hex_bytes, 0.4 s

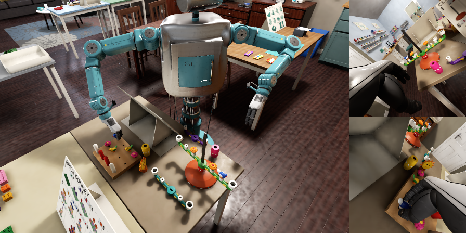R -366 824 760, -12 98 13, 68 18 -71, 15, tips 15 30 124, 21 60 125, 4 61 125. L 371 702 739, -13 97 -22, 50 26 83, 59, tips 15 -10 124, 21 -83 125, 4 -84 125. Base. Camera 1628, -2 67 74, 100 3 0

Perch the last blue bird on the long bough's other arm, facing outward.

8C388D2FC8348137F9FFF800800800800800800800800800800800800800800800637800800800800800800800800800800800800
